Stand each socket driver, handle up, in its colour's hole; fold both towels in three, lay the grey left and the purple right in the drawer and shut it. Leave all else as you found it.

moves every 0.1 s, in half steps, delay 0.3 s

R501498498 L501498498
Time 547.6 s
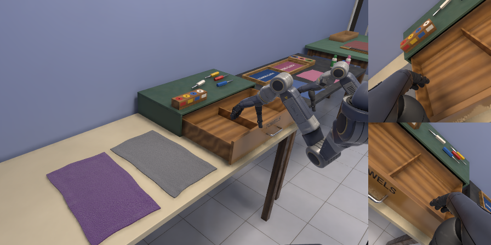C529 R652645569500600500426500567096t515488623i521606624m504606625r487607622l472604602e724647531 L573641516500600500574500433096t515512623i521394624m504394625r487393622l472396602e633645466

hold
Li501500500r500511501l500502501
Li502500500m501500500r500542494l502524507
Li502500500m502500500r502563467l506554496
Lr503549448l507560468
Ll505537455
Ll501510466
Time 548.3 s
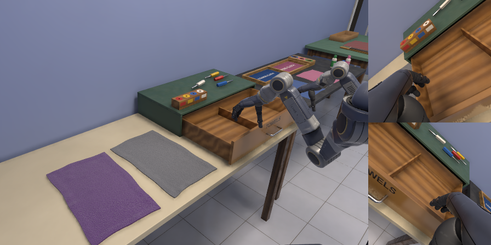C529 R652645569500600500426500567096t515488623i521606624m504606625r487607622l472604602e724647531 L573641516500600500574500433096t515512623i523395624m505394625r488439612l474425609e633645466

hold
Lr500500498l500498495
L499500496r500499496l501499497
Ri501500500r500489501l500498501
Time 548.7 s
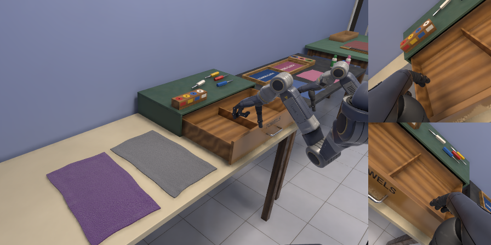C529 R652645569500600500426500567096t515488623i521606624m504606625r487607622l472604602e724647531 L573641516500600500574500433096t515512623i523394624m506394625r490460570l478461562e633645466

Ri502500500m501500500r500458494l502476507 Lr500500498l500500499
Ri502500500m502500500r502437467l506446496 Lr500500499
Rm502500500r503451448l507440468
Rr502479458l505463455
Rl501490466
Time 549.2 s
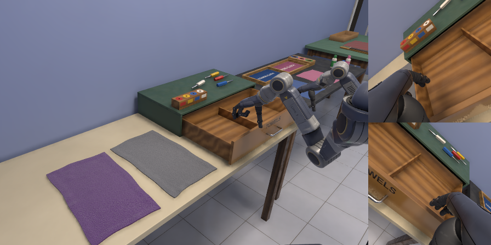C529 R652645569500600500426500567096t515488623i523605624m505606625r487575619l473588608e724647531 L573641516500600500574500433096t515512623i523394624m506394625r490460567l479461560e633645466

hold
Rr500500498l500502495
R499494496r500500498l500501497 L501494498
R499484496r500500498l501500498e500486500 L501484498e500484500
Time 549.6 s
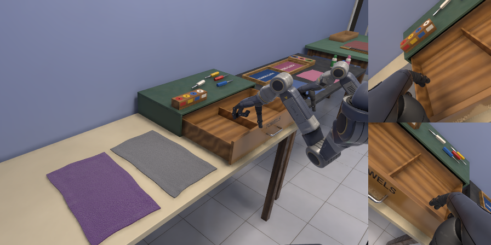C529 R652645569500600500426500567096t515488623i523606624m506606625r490539571l478538564e724647531 L573641516500600500574500433096t515512623i523394624m506394625r490460566l479461560e633645466

R501470498r500500498e501470498 L501470498e501470498
R501456498e500460500 L501458496e500460500
R501448496e500454508 L501448496e498454506
R501448498r500501499e500454508 L499448498e498454506
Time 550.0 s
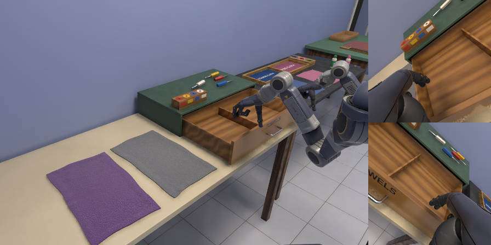C529 R651643569500600500426500567096t515488623i523606624m506606625r490539568l479539560e724643531 L573638516500600500574500433096t515512623i523394624m506394625r490460566l479461560e633641466

R501454498e499456504 L499454498e499456504
R499458498e500458500 L501460496e500460500
R499456496e499458502 L501458496e500458500
R501458496e501460498 L501460498e500460500
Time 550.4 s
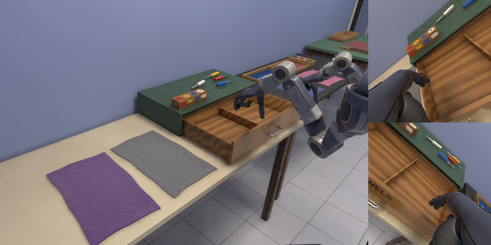C529 R652631569500600500426500567096t515488623i523606624m506606625r490540567l479539560e724633533 L573626516500600500574500433096t515512623i523394624m506394625r490460566l479461560e633631467

R501460496e501460498 L501460498e500460500
R501460498e501460498 L501460496e500460500
R501460498e500460500 L499460496e500460500
R501466498e500464494 L499466498e501464496
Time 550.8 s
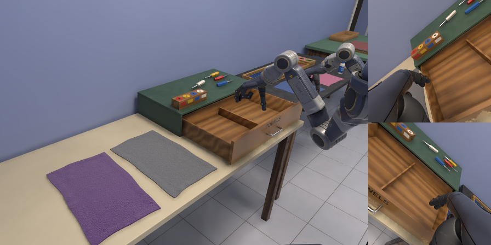C529 R652623569500600500426500567096t515488623i523606624m506606625r490540567l479539560e724624533 L573619516500600500574500433096t515512623i523394624m506394625r490460566l479461560e633622467

R499476496e499474487 L501478498e502472492
L501490496
hold
hold
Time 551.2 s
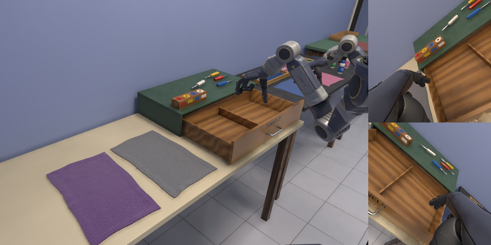C529 R652615569500600500426500567096t515488623i523606624m506606625r490540567l479539560e724617531 L573611516500600500574500433096t515512623i523394624m506394625r490460566l479461560e633615466

R501498498
hold
B501500500
B505499500
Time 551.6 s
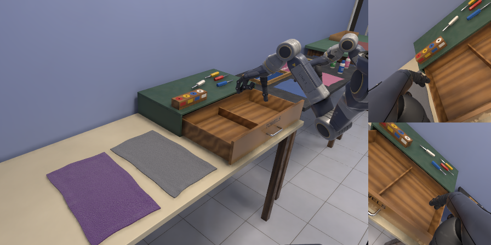C529 R652615569500600500426500567096t515488623i523606624m506606625r490540567l479539560e724617531 L573610516500600500574500433096t515512623i523394624m506394625r490460566l479461560e633614466

B512496499
B520494498
B527492497
B534490497
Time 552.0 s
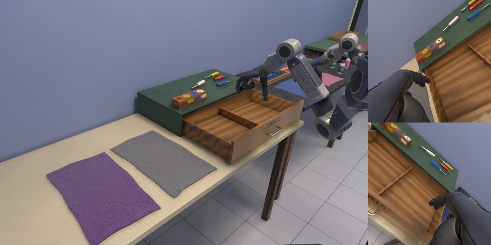C529 R651615569500600500426500567096t515488623i523606624m506606625r490540567l479539560e723617533 L572610517500600500574500433096t515512623i523394624m506394625r490460566l479461560e632614468

B540488497
B545487497
B549486496
B553484495
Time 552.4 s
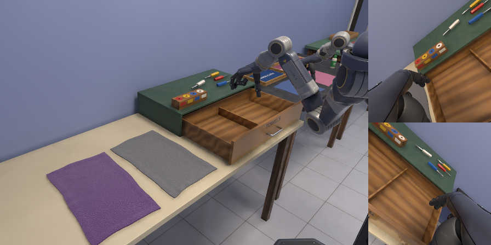C529 R645615581500600500426500568096t515488623i523606624m506606625r490540567l479539560e716617545 L566610530500600500574500432096t515512623i523394624m506394625r490460566l479461560e624614481

B556483495
B558483495
B558483495
B558483495
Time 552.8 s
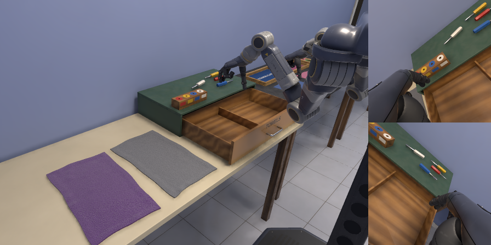C529 R633615605500600500427500569096t515488623i523606624m506606625r490540567l479539560e704617565 L553610554500600500573500431096t515512623i523394624m506394625r490460566l479461560e612614502

B557483495
B555484495
B552485496
B548486496
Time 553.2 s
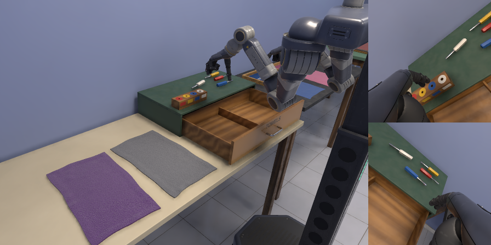C529 R623615625500600500428500570096t515488623i523606624m506606625r490540567l479539560e692617588 L542610576500600500572500430096t515512623i523394624m506394625r490460566l479461560e599614526

B544487496
B538489497
B531491498
B524493498
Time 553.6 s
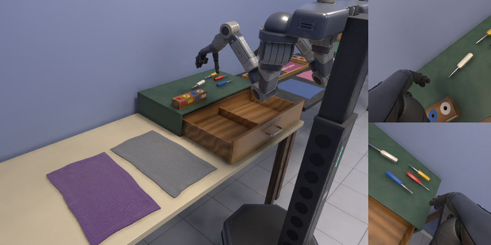C529 R612615648500600500429500571096t515488623i523606624m506606625r490540567l479539560e683617606 L531610600500600500571500429096t515512623i523394624m506394625r490460566l479461560e589614546

B517495498
B510497499
hold
hold
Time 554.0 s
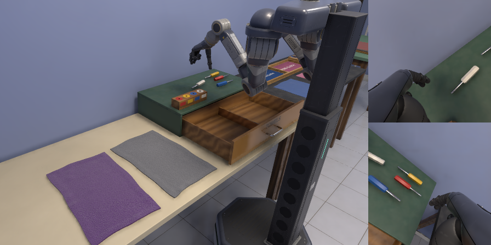C529 R608615658500600500430500571096t515488623i523606624m506606625r490540567l479539560e677617616 L526610610500600500570500429096t515512623i523394624m506394625r490460566l479461560e583614557

hold
hold
hold
R479506502501500498500t500502501i500496501m500498500 L487494480502504501500t500498501i500504501m500502500
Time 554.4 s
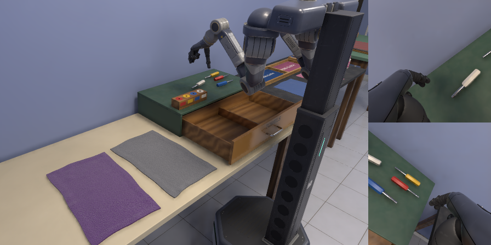C529 R607615659500600500430500571096t515488623i523606624m506606625r490540567l479539560e677617617 L526610611500600500570500429096t515512623i523394624m506394625r490460566l479461560e583614557

R460512503503500497500t500510501i500486501m500489500 L474488453505510504500t500490501i500514501m500511500
R438518506505500497500t500511501i500486501m500488500 L461482431507516504500t500489501i500514501m500512500
R421522507505502495500t500513501i501489500m500488500 L451478416508520502500t500487501i501511500m500512500
R412526509505502495500t500512500i501489500m500488500 L446474410510522503500t500488500i501511500m500512500
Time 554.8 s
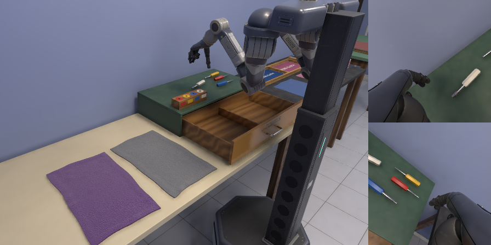C529 R603617660501600500430501571094t515492624i523599626m506602625r490540567l479539560e675616620 L523609607499600502568502426094t515508624i523401626m506398625r490460566l479461560e581615557

R414526511505500495500t500512500i500489500m500488500 L446476412509520505500t500488500i500511500m500512500e450488517
R431522508505500497500t500511500i500490500m500488500 L458480428507516504500t500489500i500510500m500512500
R451516505504500499500t500504500i500495500m500495500 L471484446503512503500t500496500i500505500m500505500
R462512504504500499500t500503500m500495500e475490522 L477486454503510503500t500497500m500504500
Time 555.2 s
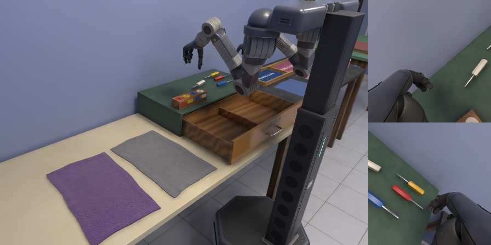C529 R587622662505600503430501572065t515506625i524584626m506588625r490540567l479539560e664614629 L513605591497600508557508418065t515494625i524416626m506412625r490460566l479461560e571615558

R462510504504500499500t500503500e473488522 L473484455503508503500t500497500e489444555
R457512507503500497500e467488520 L470486452504510501500e513380601
R450516507503500497500t500506499i500496499m500497499r500500499l500501499e459488520 L471488448504514501500t500494499i500504499m500503499r500500499l500500499e501338606
R446518508505502497500t500501500i500499500m501500500l500501500e457490519 L470488444503514503500t500500499i500501500m500501500r499500500l501500500e469330581
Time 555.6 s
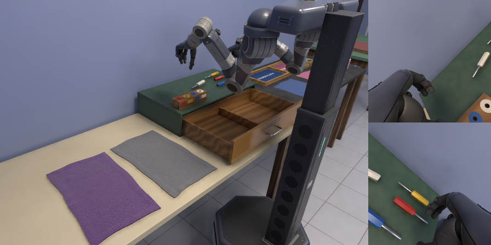C529 R576625664507600506430500572050t515513625i524578626m506578625r490540567l479539560e658612634 L505601579495599512549513414050t515487625i524422626m506421625r490460566l479461560e565609565

R449524504i500501500m500501500e461492512 L466486436503514503500t499500500i500499500e437328549
R458532503502500499500 L458482426505518504500t500501500e404324515
R469538500502500499500 L454478419507520504500e385334480
R482536499l500499500 L452474418507520504500r501500500e383356449
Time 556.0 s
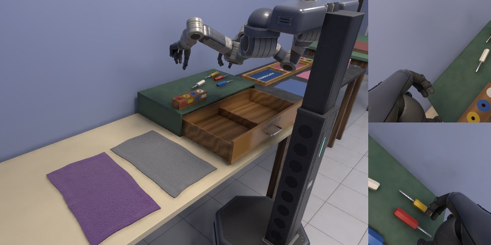C529 R565630666509599508431501572044t515517624i524576625m506576625r490540566l479539559e649609638 L499598569495598517541517410045t515483624i524424625m506423625r490460566l479461559e558572582

R492528498502500501500 L456476421507520506500e398384434
R499516498 L466480436505516505500e425424440
L478486459501510502500e456456457
L491494481e481480478
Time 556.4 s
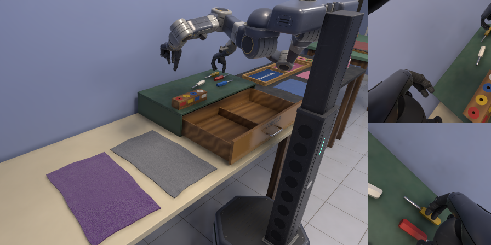C529 R559638667511599509431501572046t515516625i524577625m506577625r490540566l479539560e646611637 L488594552495597523527524407046t515483624i524423625m506423625r490460566l479461560e533541573

L499498496
hold
hold
hold
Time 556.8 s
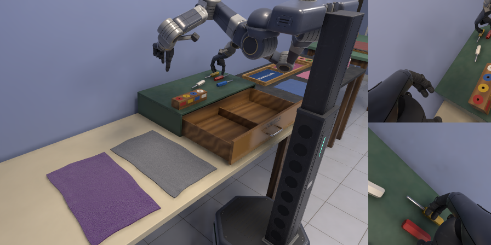C529 R558639667510599510431500572046t515516625i524577625m506577625r490540566l478539560e647611636 L484592544495597525520526406046t515483624i524423625m506423625r490460566l479461560e527534567

hold
R503498497 L503500497
R503496497 L503500497
hold
R502498499
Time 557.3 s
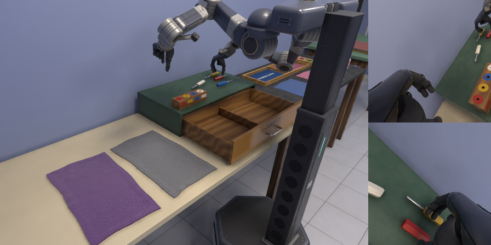C529 R558639667510599510431500572046t515516625i524577625m506577625r490540566l478539560e647611636 L484592544495597525520525405046t515483624i524423625m506423625r490460566l479461560e527535567

hold
Rt500501500i500499500m500499500
R501512498t500505500i500498500m500498500
R501530498t501518497i499491499m500492498r500500498l501501498
R501540498500502500500t500506499i500497499m500497499r500501500l501500500
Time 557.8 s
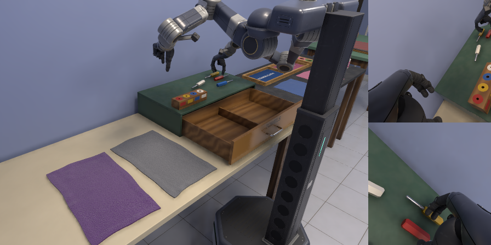C529 R559639667510599510431500572046t515516625i524577625m506577625r490540566l478539560e647611636 L484592544495597525521525405046t515483624i524422625m506423625r490460566l479461560e527535567

R501536498t501517496i499490498m500491498r500501498l500500498
R501530498t499493501i500502500m500502501r500500501l500500501
R502528499i500503501
R502518499t499488502
